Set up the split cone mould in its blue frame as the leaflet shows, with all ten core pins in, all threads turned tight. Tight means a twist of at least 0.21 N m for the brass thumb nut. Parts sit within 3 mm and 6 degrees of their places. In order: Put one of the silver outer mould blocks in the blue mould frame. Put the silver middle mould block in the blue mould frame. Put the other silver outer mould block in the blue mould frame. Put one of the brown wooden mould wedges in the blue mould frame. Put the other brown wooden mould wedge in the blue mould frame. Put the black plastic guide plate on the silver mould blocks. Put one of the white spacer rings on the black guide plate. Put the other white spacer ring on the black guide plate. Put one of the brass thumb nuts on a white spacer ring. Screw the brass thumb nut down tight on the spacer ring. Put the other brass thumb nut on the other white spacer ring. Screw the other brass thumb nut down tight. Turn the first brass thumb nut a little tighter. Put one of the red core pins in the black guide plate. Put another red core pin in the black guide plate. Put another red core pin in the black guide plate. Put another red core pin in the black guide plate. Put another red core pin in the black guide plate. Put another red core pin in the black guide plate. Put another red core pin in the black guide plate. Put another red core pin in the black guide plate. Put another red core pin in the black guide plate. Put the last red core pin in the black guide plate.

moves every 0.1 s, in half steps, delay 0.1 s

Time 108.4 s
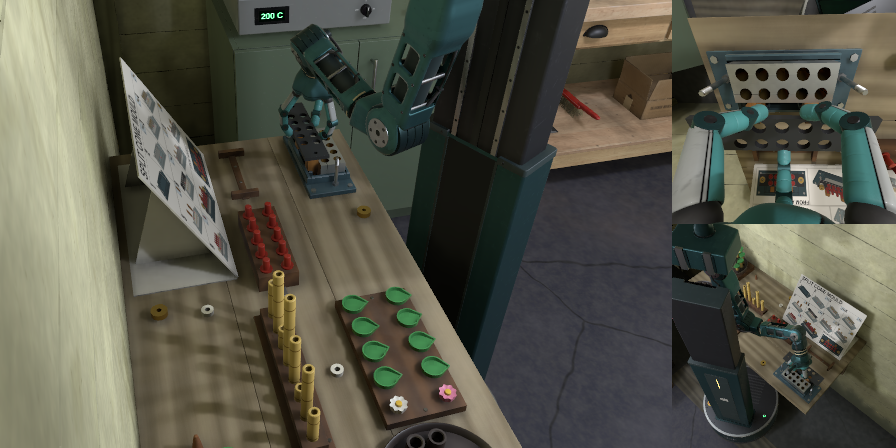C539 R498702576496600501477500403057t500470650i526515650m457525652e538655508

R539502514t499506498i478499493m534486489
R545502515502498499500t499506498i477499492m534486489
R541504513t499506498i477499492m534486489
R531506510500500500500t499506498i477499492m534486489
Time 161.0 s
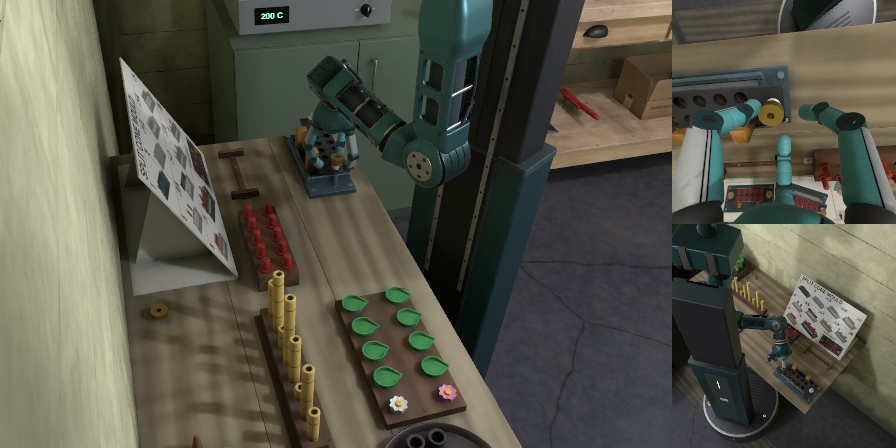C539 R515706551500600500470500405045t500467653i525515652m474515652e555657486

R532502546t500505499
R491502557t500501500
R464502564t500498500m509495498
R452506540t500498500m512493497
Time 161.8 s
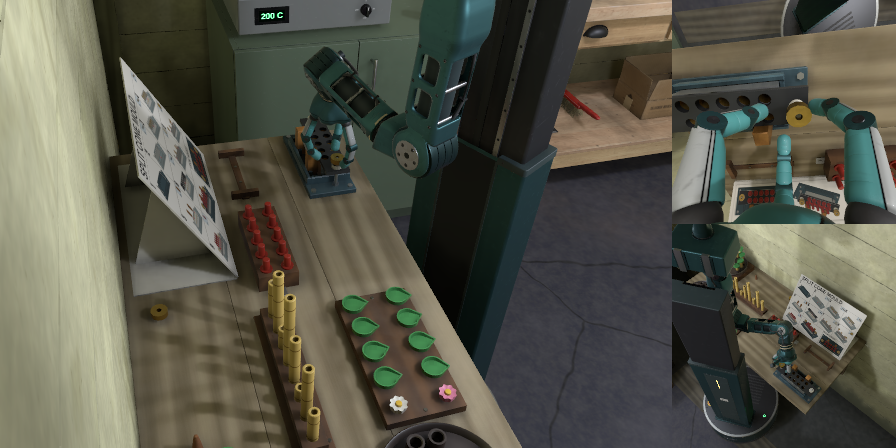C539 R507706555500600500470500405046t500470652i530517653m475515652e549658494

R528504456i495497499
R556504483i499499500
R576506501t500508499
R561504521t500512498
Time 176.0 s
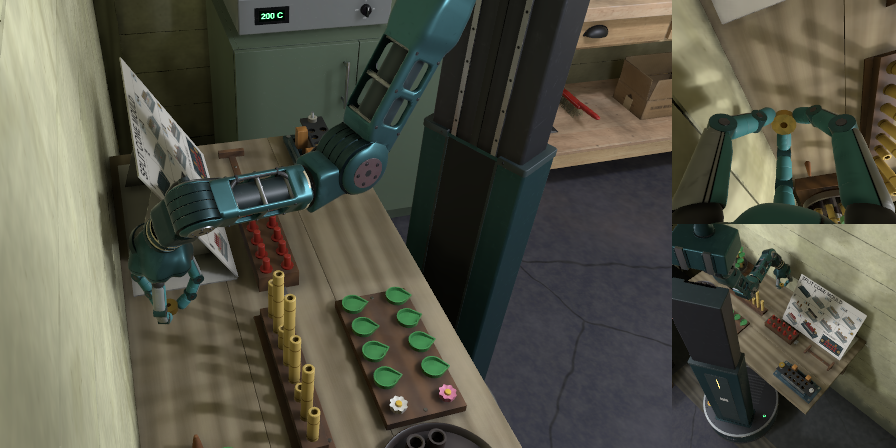C539 R444698440500600500588500453024t500479652i518510652m483510652e516648470

R507400524501508497500
R514410544500512500500
R522426567500514500500
R529454587502514499500
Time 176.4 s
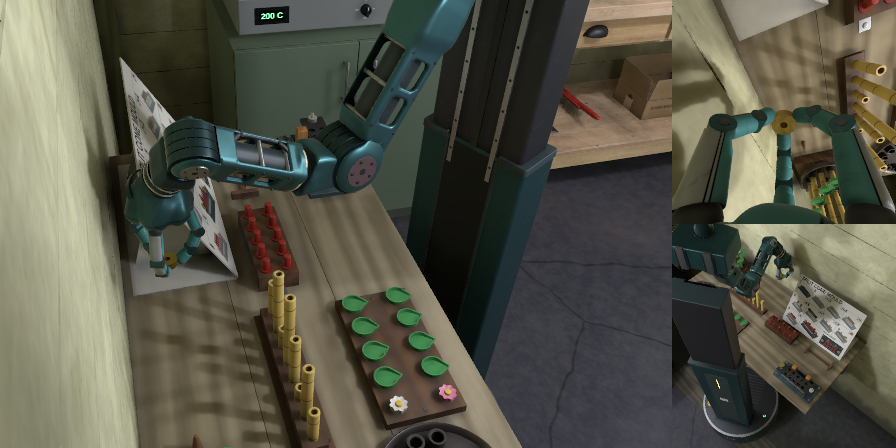C539 R447678447500600500585500447024t500479652i518510652m483510652e515647472

R532480599502516499500
R534502605502518499500
R533514604500518500500i482488490
R535518603500518500500t500515493i483488490
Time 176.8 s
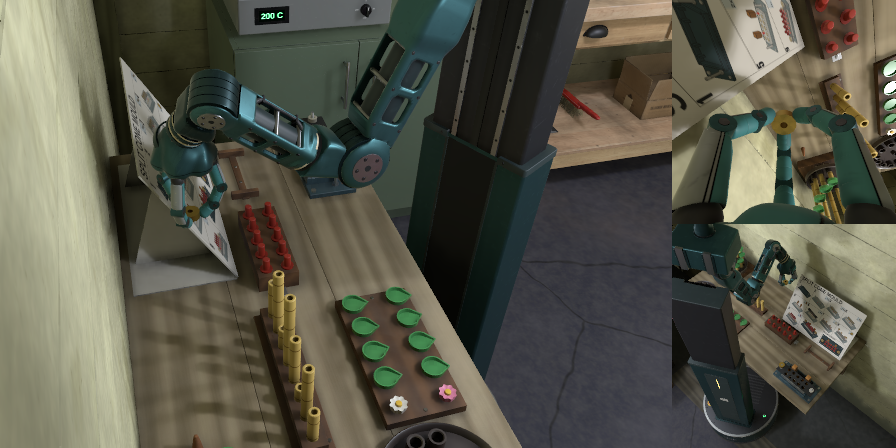C539 R454674468500600500578500437024t500479652i518510652m483510652e521652482

R535518600502518499500i483488490
R533518601502516499500i483488490
R533518601503516501500i483488490
R535520603503518501500i483488490
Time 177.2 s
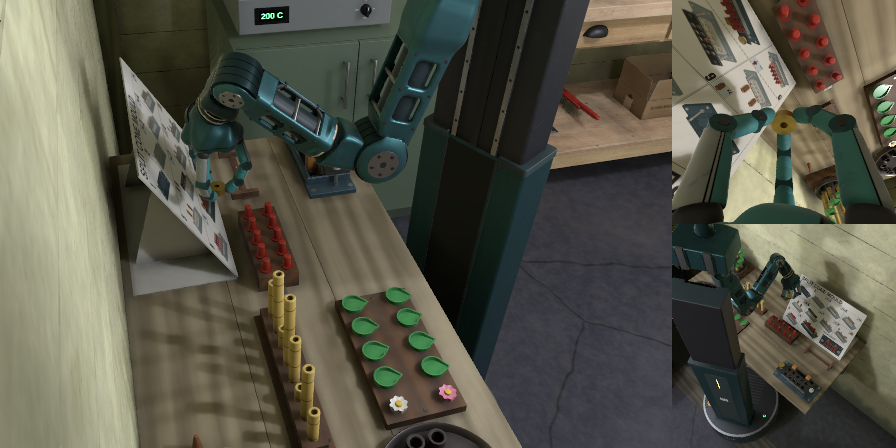C539 R461678490500600500569500427024t500480652i518510652m483510652e531655490

R535520603500518500500i483488490
R533518601500518500500i483488490
R533518601503518501500i483488490
R535518600503516501500i483488490
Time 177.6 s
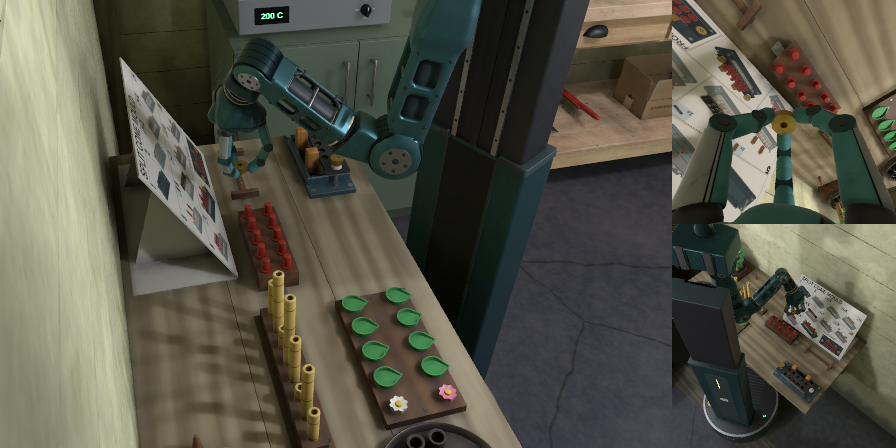C539 R468682512500600500558500418024t500480652i518510652m483510652e538657494

R535518600502516499500i483488490
R533518601502518499500i483488490
R533518604501518502500i483488490
R535518603501516502500i483488490
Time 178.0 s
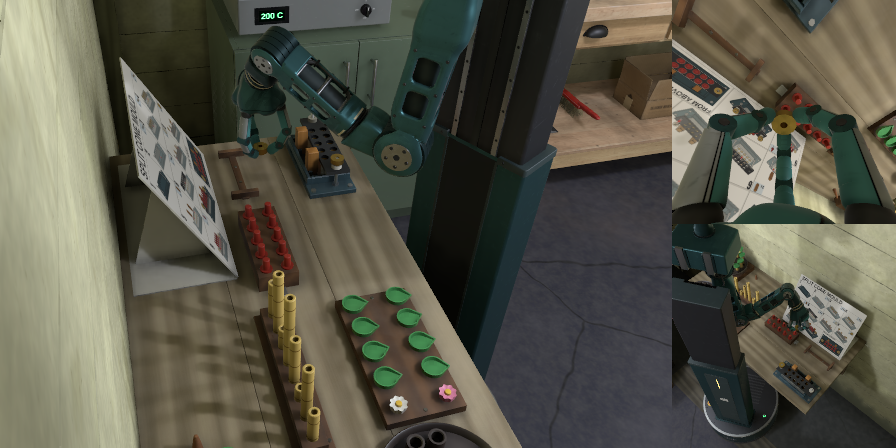C539 R475685534500600500547500412024t500480652i518510652m483510652e540657498

R533518601503516501500i483488490
R533518601502518499500i483488490
R533518601502518499500i483488490
R533518601503518501500i483488490
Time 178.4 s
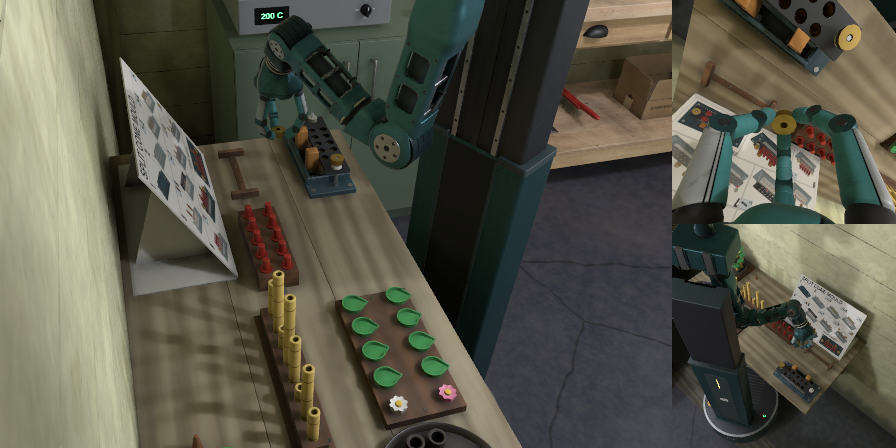C539 R483689557500600500535500406024t500480652i518510652m483510652e537656504

R533518601503516501500i483488490
R533518601503516501500i483488490
R533518601500518500500i483488490
R533520601500516500500i483488490
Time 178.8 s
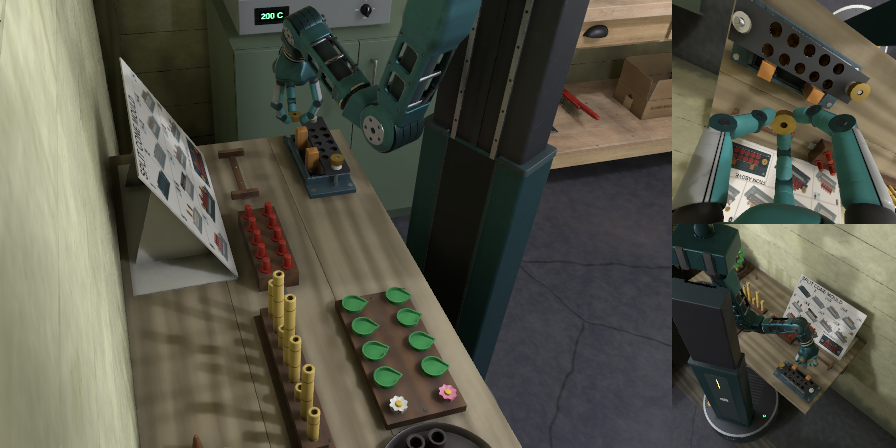C539 R490693579500600501522501402024t500480652i518510652m483510652e534653514

R532518599503512501500i483488490
R528518585503510501500i483488490
R521520566502510499500i483488490
R512524538i483488490
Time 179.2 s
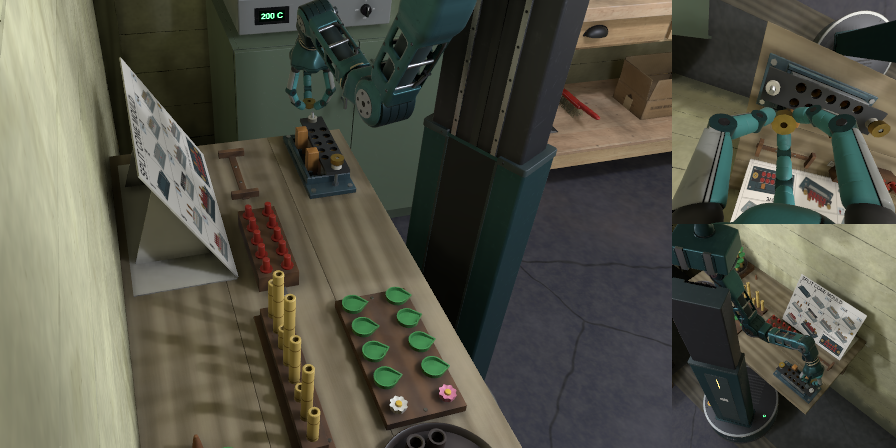C539 R496697598500600500512500401024t500480652i518510652m483510652e531649526

R504526517i483488491
R502518506i483488491
R501508502501500502500i483488490
Ri483487490
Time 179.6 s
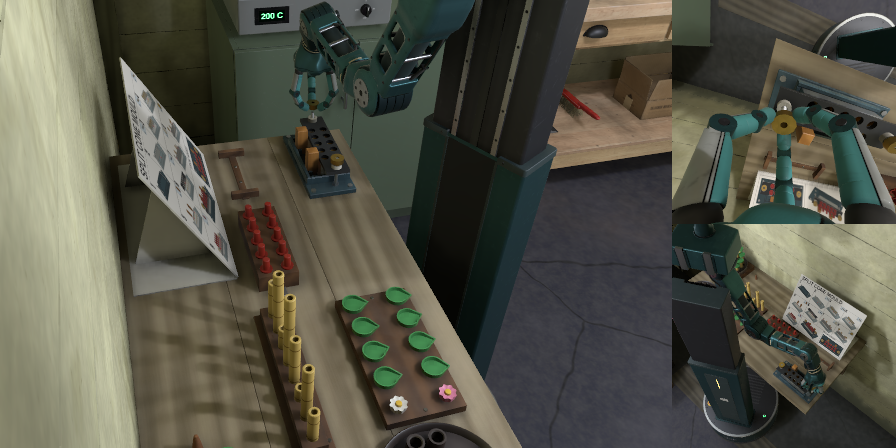C539 R497701602500600501511501401024t500480652i518510652m483510652e531648527

Ri483487490
Ri483487490
Ri483487490
Ri483487490
R500504500i483487490
Ri483487490
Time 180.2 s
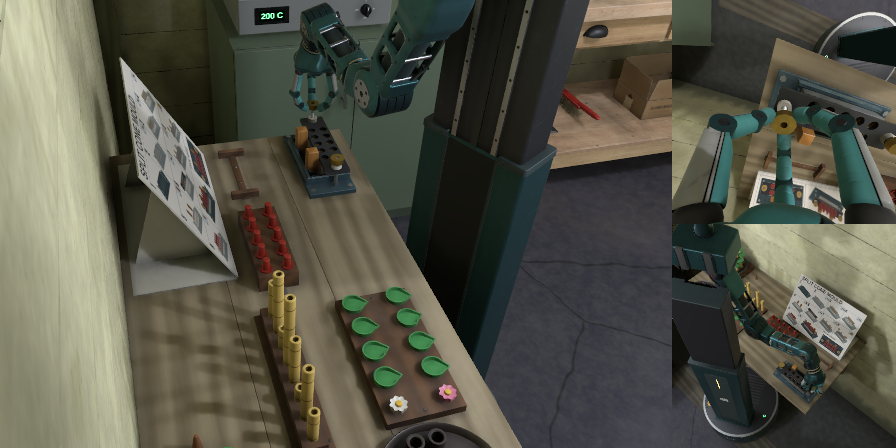C539 R497701602500600501511501401024t500480652i518510652m483510652e531648527

Ri483487490
Ri483487490
Ri483487490
R502504503i483487490
R504510502501500497500i483487490
R503512501i483487490
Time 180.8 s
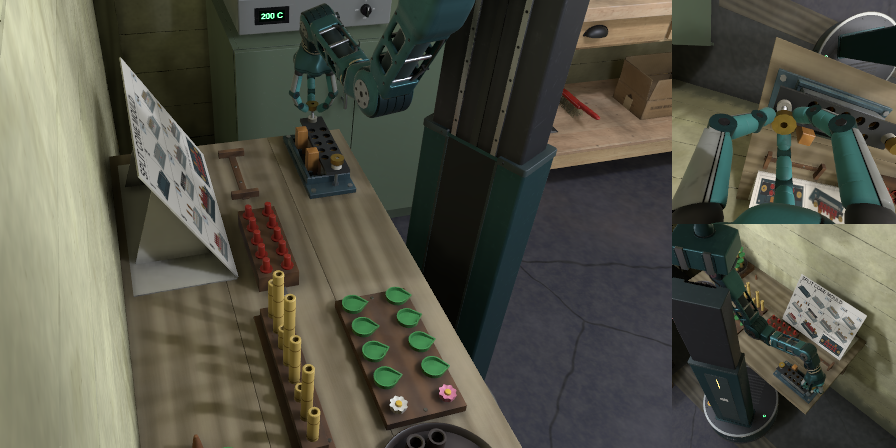C539 R497702602500600501511501401024t500480652i518510652m483510652e531648527

R501512502i483487490
R501512502i483487490
R501514502i483487490
R501514502i483487490
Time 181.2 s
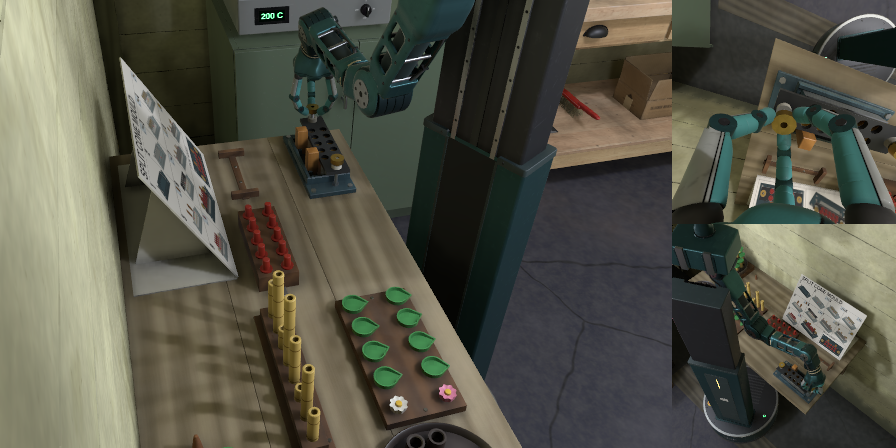C539 R497704602501600501511501401024t500480652i518510652m483510652e531648527

R501512502i483487490m517490490
R503508501i483487490
Ri483487490
R502504499500510500500i483487490
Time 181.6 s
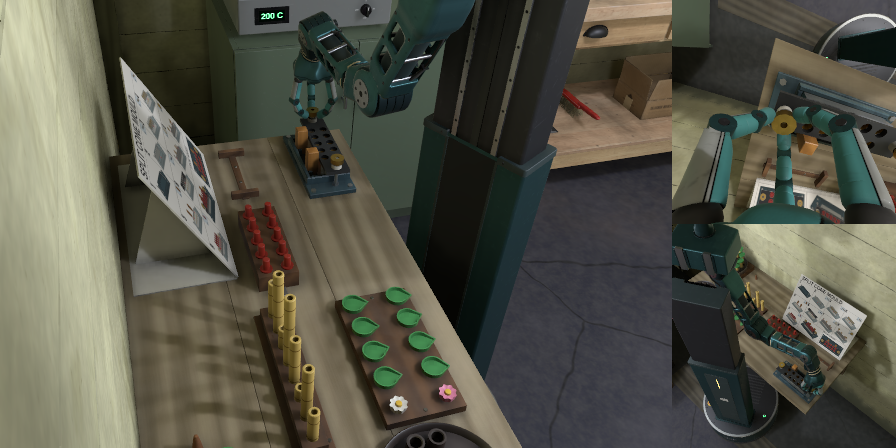C539 R497706602501600501511501401024t500479652i518510652m483510652e531648527

R501504502500524500500i484487490
R501504502500534500500i484487490
R502504499500536500500i483487490
R502504499500536500500i484487490
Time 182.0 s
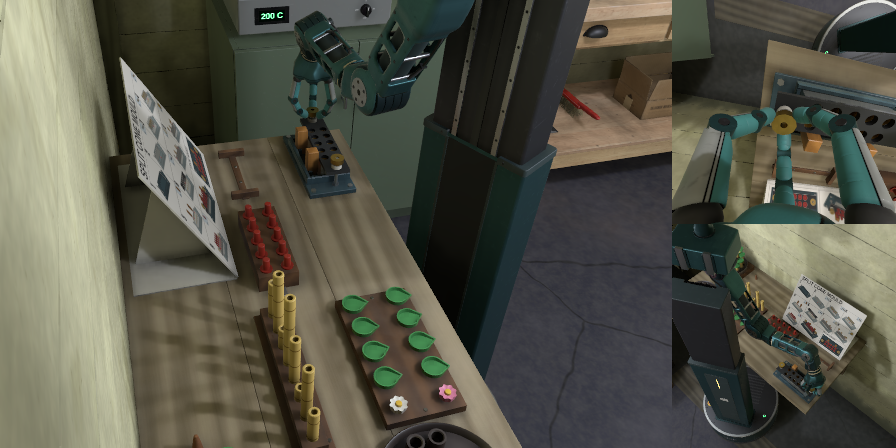C539 R497706602501600502492502400024t500479652i518510652m483510652e529647528

R503504501500536500500i484487491
R503504501500536500500i484487491
R502504499500536500500i484487491
R502504499500528500500i484487491
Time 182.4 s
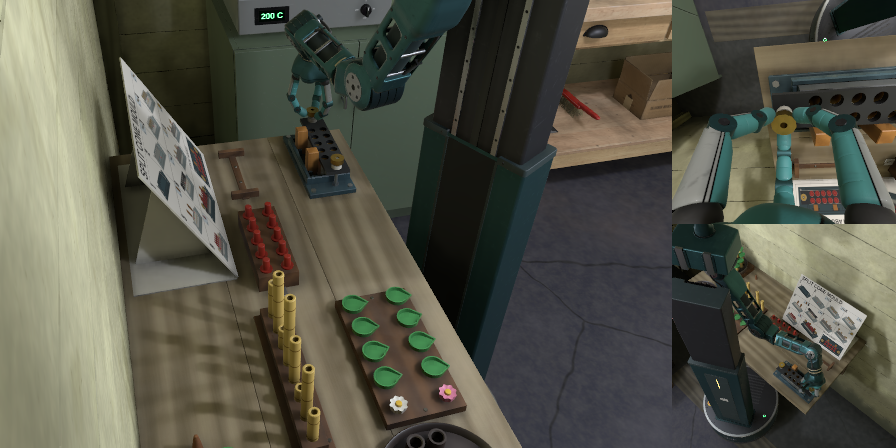C539 R497706602501600502465502406024t500479652i518510652m483510652e526645530

R502504499498514501500i484487491
Ri484487491
Ri484486491m517489491
Ri484486491m517489491
